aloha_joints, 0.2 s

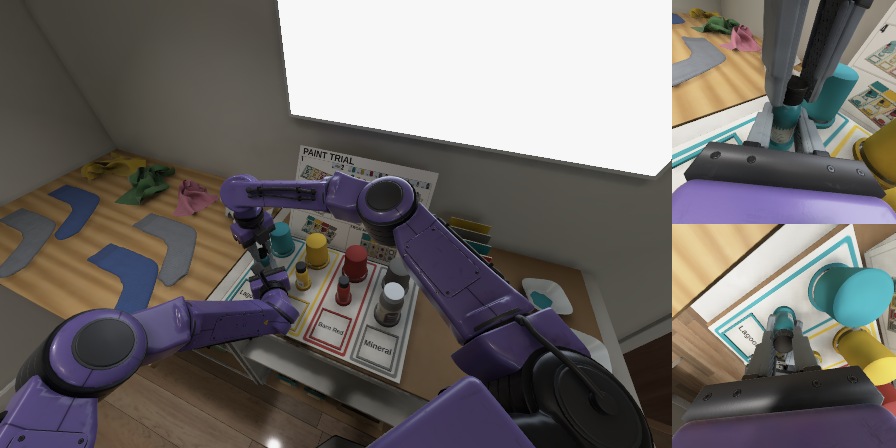R joints 96 9 66 53 -44 -90 -131, 626 -73 112, 0 0 -100, 31 -95 0, 26. L joints 91 -13 39 74 -141 -80 -21, 628 -73 63, 97 -9 -24, -9 -100 0, 32. Torso joints 760. Base. Camera 122 -39 679, 63 -33 -70, -47 -88 0
[1.583, -0.222, 0.681, 1.287, -2.465, -1.391, -0.361, 0.34, 1.675, 0.155, 1.153, 0.927, -0.774, -1.572, -2.287, 0.28, 0.760, 0.000, 0.000, 0.000]

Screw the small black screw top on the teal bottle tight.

[1.583, -0.222, 0.681, 1.286, -2.465, -1.392, -0.361, 0.25, 1.726, 0.131, 1.045, 0.933, -0.688, -1.513, -1.714, 0.17, 0.760, 0.000, 0.000, 0.000]
